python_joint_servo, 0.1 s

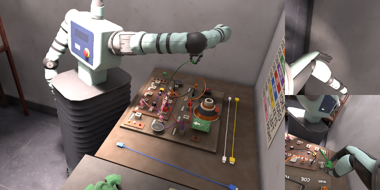R joints 85 93 -83 92 -71 104 68, 400 -367 1050, -19 -2 -98, -9 100 0, 8, tips 12 24 104, 14 54 106, 6 37 53. L joints -33 15 -38 53 24 97 100, 53 303 646, 94 1 35, -27 -61 74, 81, tips 13 10 103, 18 -89 104, 3 -90 105. Torso joints 255. Base. Camera -593 -1050 1613, 56 61 -56, 76 -65 4
right.servo_j([1.490, 1.628, -1.442, 1.604, -1.231, 1.812, 1.184])
right.gripper.move(0.008)
right.move_thumb(0.012, 0.024, 0.104)
right.move_index(0.014, 0.054, 0.106)
right.move_middle(0.006, 0.037, 0.053)
left.servo_j([-0.577, 0.259, -0.657, 0.923, 0.414, 1.687, 1.742])
left.gripper.move(0.081)
left.move_thumb(0.013, 0.010, 0.103)
left.move_index(0.018, -0.089, 0.104)
left.move_middle(0.003, -0.090, 0.105)
torso.move(0.255)
base.move(0.000, 0.000, 0.000)

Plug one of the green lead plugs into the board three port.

right.servo_j([1.459, 1.689, -1.464, 1.737, -1.270, 1.891, 1.117])
right.gripper.move(0.000)
right.move_thumb(0.014, 0.038, 0.100)
right.move_index(0.016, 0.040, 0.101)
right.move_middle(0.006, 0.038, 0.053)
left.servo_j([-0.578, 0.260, -0.657, 0.923, 0.414, 1.687, 1.742])
left.move_middle(0.003, -0.089, 0.105)
